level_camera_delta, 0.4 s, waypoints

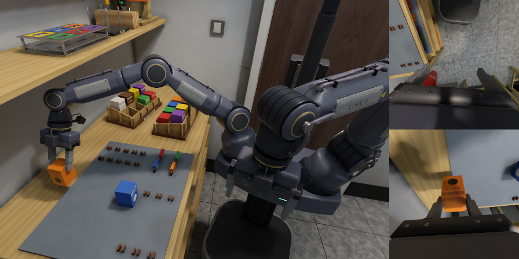R -425 531 529, -8 93 -36, 98 0 -22, 49. L 151 387 296, 0 100 0, 90 0 -44, 110. Base. Camera 655, 3 57 82, 100 -5 0

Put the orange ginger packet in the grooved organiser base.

R514493631500555501496 L500500500500500500500 B500500500
